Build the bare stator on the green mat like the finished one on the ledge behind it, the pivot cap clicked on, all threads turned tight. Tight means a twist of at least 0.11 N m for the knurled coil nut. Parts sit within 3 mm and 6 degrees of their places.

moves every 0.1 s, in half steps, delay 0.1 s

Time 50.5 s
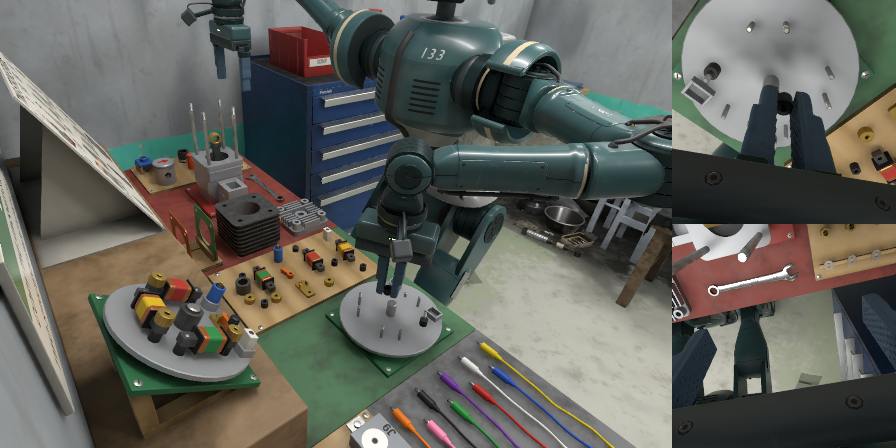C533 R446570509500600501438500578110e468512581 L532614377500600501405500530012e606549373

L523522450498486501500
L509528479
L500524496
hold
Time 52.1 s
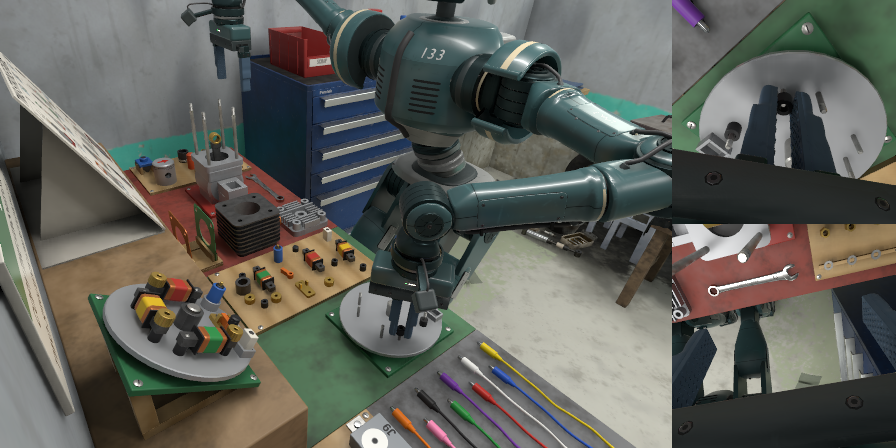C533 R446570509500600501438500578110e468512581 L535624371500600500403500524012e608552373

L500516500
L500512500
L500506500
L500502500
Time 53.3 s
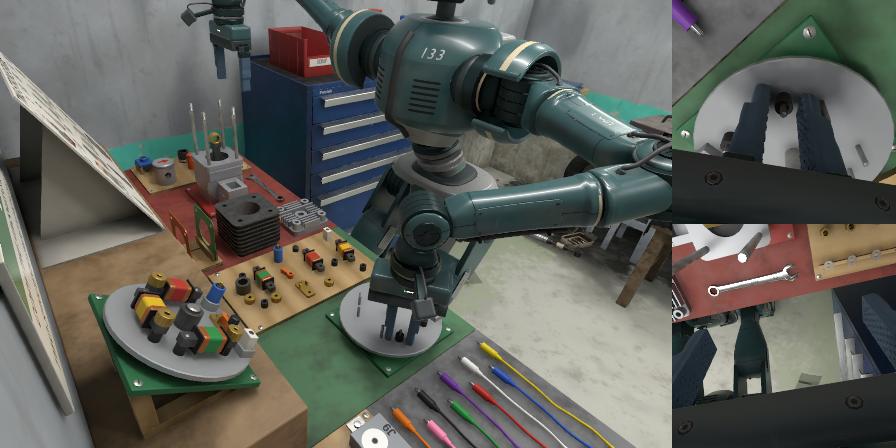C533 R446570509500600501438500578110e468512581 L535627371500600500403500524022e608553373

L497462514500496500500
L492460538501488497500e492484497
L485468564501480497500e481486495
L480484588500472500500e473494496
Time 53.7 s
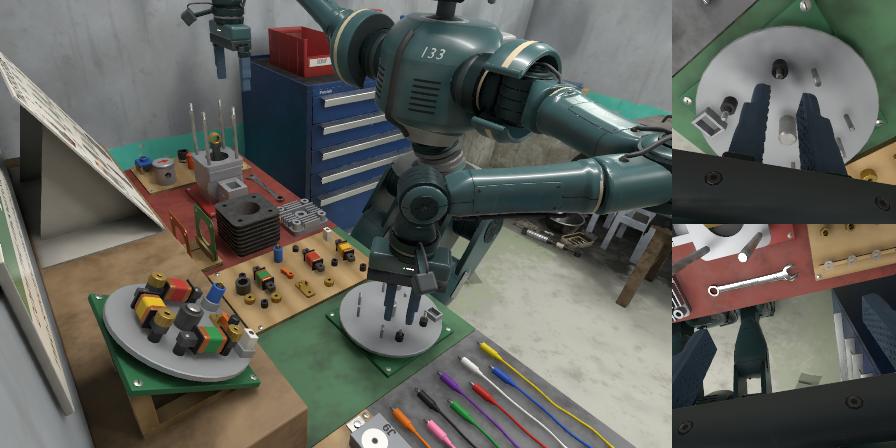C533 R446569509500600501438500578110e467511581 L533618379500600500401500516022e607550373

L476494600500468500500e458500493
L475498603500468500500e448498493
L474502601500468500500
L476506600500468500500
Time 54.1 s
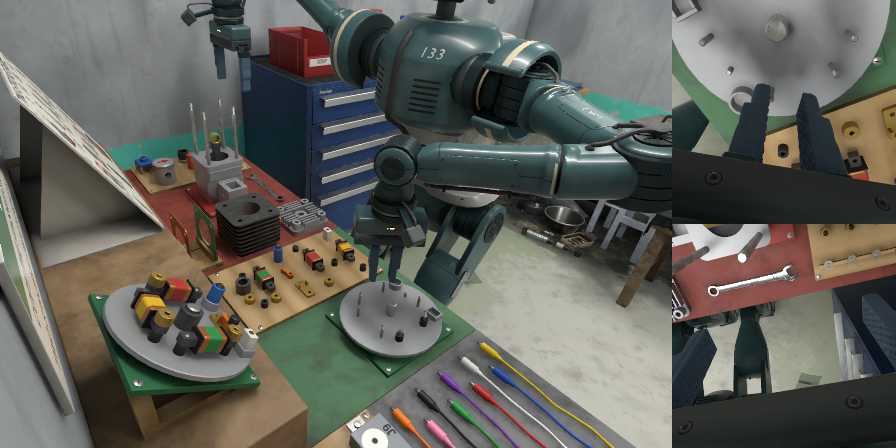C533 R446570509500600501438500578110e467511581 L528617398500600499400500495022e599550372

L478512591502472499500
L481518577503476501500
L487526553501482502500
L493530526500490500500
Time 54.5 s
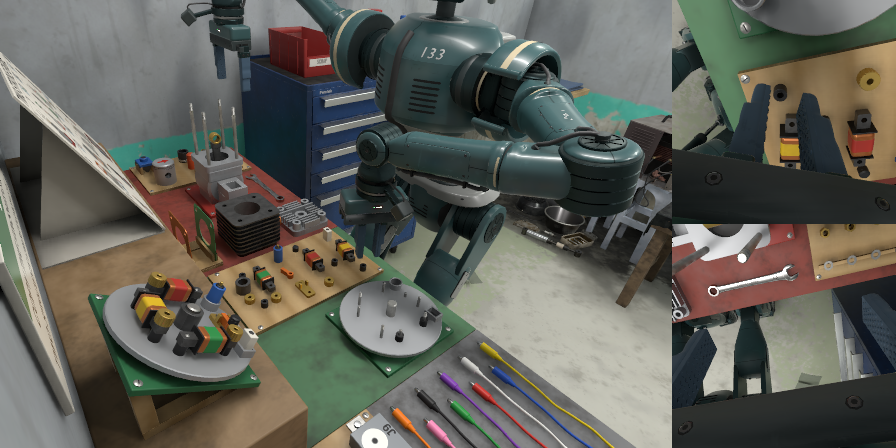C533 R446570509500600501438500578110e467511581 L524621418500600500403500474022e582553372

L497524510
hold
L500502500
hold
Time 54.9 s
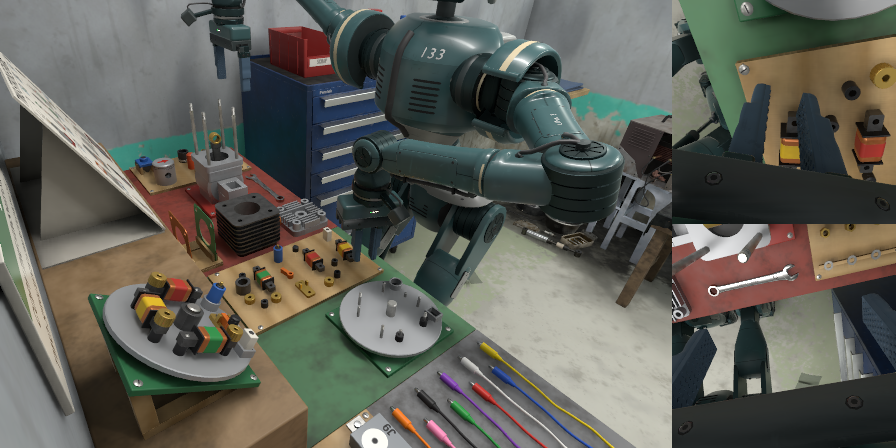C533 R446570509500600501438500578110e467511581 L524624419500600500404500473022e580555372

hold
L497490497500512500500
L491482495500526500500
L484484492500546500500
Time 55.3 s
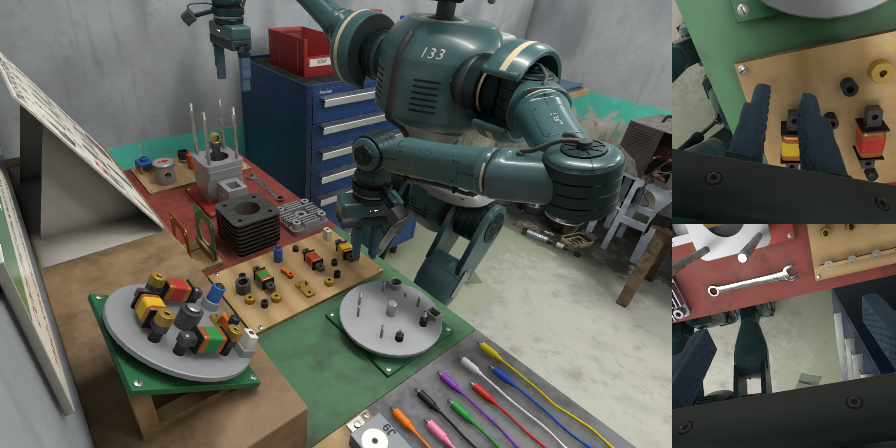C533 R446570509500600501438500578110e467511581 L523622418500600500402500482022e580554372

L478490489500566500500e489484500
L474494489500578500500e482484503
L471496488500584500500
L471500486500586500500
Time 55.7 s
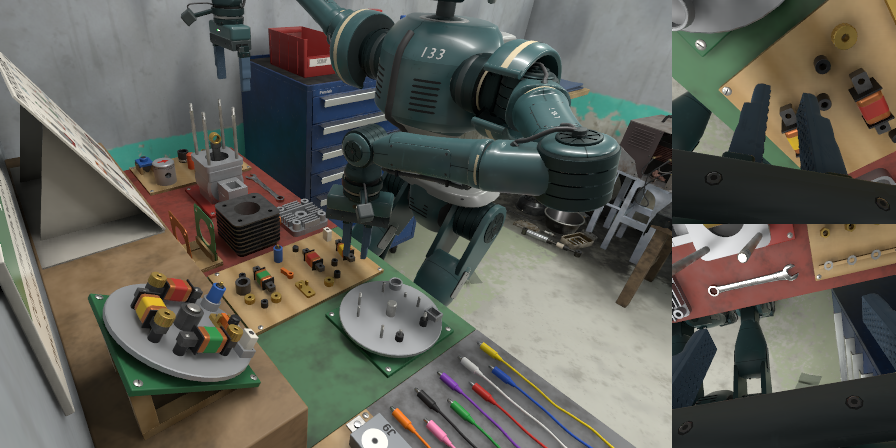C533 R446569509500600501438500578110e467511581 L518621416500600500404500529022e578551372

L472502485500584500500
L476504488500576500500
L479508491500562500500
L487514494500540500500
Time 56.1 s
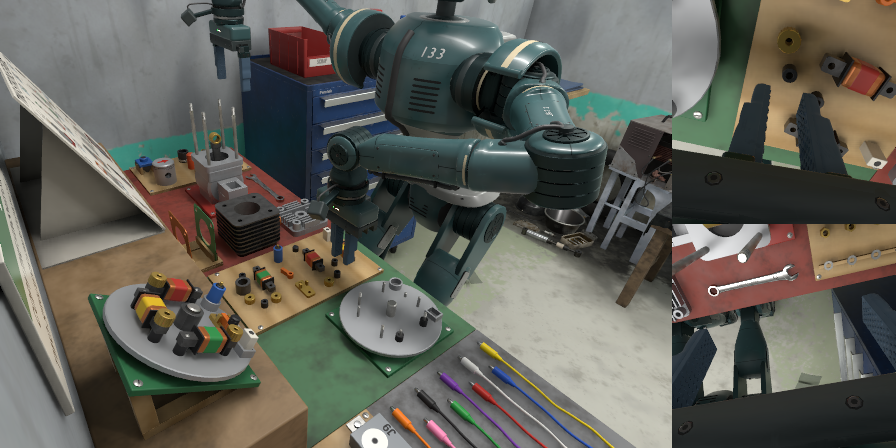C533 R446570509500600501438500578110e467511581 L512622413500600500441500581022e573551373

L494518496500520500500
L497512499500508500500
hold
hold
